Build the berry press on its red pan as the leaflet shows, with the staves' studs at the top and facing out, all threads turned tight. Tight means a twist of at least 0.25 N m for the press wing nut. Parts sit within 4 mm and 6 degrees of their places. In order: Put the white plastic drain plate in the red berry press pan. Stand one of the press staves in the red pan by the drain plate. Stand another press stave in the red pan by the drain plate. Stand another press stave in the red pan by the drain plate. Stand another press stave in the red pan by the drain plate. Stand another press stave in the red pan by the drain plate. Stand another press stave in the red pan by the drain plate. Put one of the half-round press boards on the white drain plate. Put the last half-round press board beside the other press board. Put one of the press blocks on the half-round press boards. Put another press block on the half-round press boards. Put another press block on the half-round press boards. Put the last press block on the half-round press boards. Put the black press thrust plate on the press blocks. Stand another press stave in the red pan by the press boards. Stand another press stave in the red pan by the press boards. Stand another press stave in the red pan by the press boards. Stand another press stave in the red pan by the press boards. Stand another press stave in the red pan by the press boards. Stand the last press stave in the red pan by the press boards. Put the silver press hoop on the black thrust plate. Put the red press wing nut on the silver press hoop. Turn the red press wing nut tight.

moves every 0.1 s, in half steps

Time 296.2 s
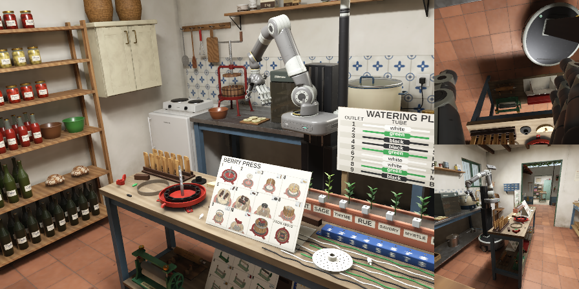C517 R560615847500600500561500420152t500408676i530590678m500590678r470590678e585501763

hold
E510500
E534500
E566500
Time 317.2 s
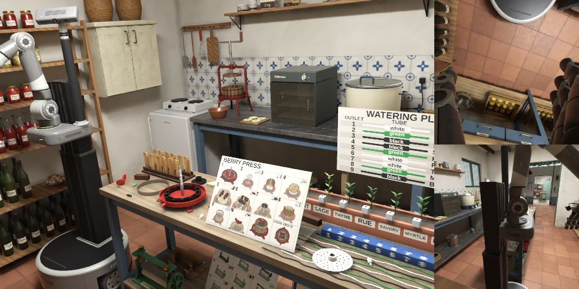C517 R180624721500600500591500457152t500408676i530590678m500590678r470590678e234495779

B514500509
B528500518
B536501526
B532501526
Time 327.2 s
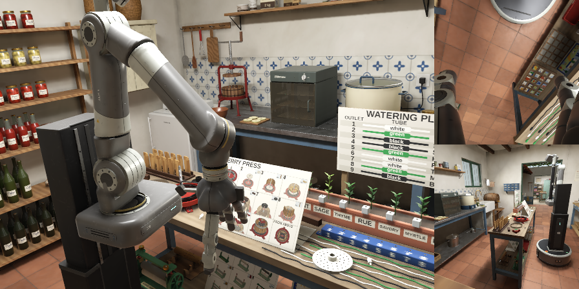C517 R493624448500600500532500595152t500407676i530617664m500590678r470617664e430495495

hold
hold
hold
R513506510498518498500t500503500m500498500
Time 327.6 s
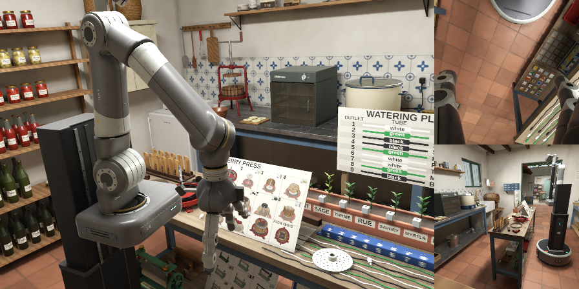C517 R493624448500600500534500594152t500407676i530625657m500590678r470625657e430495495

R525514520499538496500t500511500m500489500
R536520530497552495500t500512500m500488500
R541522535497560493500t500510499m500489499
R543524537495562493500t500508499m500490499
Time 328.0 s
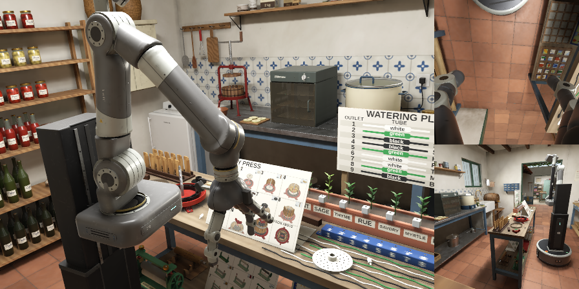C517 R502629455503600497570500572132t500420676i530625657m500576678r470625657e433496495

R541524535495562495500t500507500m500489500
R541522535495560495500t500507500m500488500
R543522535493560495500t500507500m500488500
R541522535492558497500t500507500m500488500
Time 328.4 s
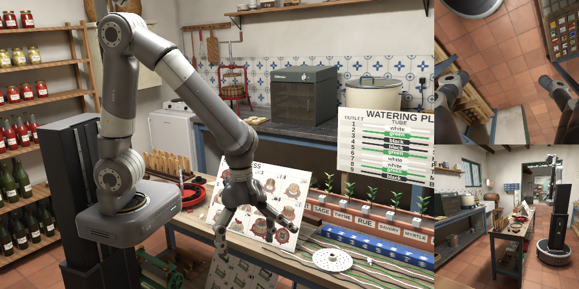C517 R511634463503599490595501532109t500429676i530625657m500561678r470625657e441497495

R541522533494558497500t500508500m500488500
R543522533494560497500t500508499m500488500
R545524535492562499500t500509500m500488500
R546526540492566499500t500509500m500488500
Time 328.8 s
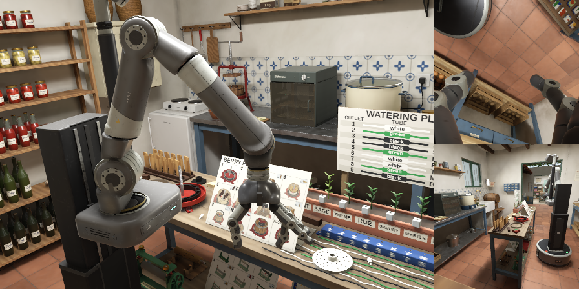C517 R520638469498599485600501491089t500436676i530625657m500549678r470625657e453500497

R554528543492574501500t500510500m500488500
R560530546491582503500t500510500m500488500
R562532546491584505500t500510500m500495500e592550543
R562532546491584507500t500511500m500495500
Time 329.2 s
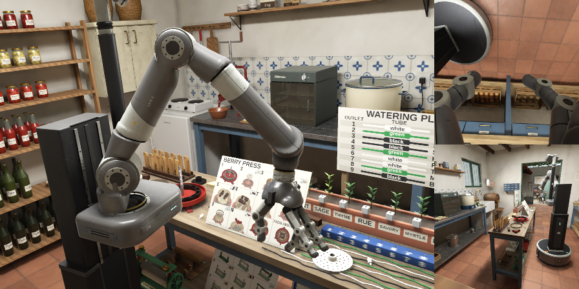C517 R534646480483597484570500429064t500448676i530625657m500536678r470625657e473509505

R562532546493584507500t500511500
R562534544495584507500t500512500m500498500
R560534542497584508500t500507500
R560532544501584508500t500506499i500498501m500489498r500498501
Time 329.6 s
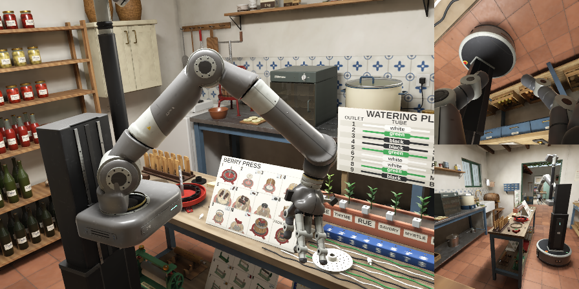C517 R547653491469595496511499401051t500459676i530625657m500533678r470625657e491525511

R560532542501584508500t500504500i500500499m500499500r500500499
R558532542503584509500t500507499i500499500m500493499r500499500
R558532542505586507500t500503500i500502499m500505501r500502499
R559532540507586505500
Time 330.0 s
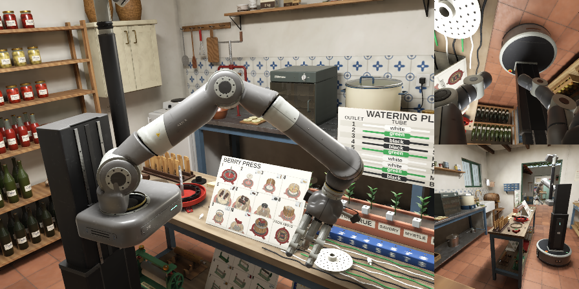C517 R559659500466593516455499411040t500464676i530624657m500528677r470624657e504540511

R557532539507584505500
R557532539509584506500
R556532541510586502500
R554532541510586500500m500501500
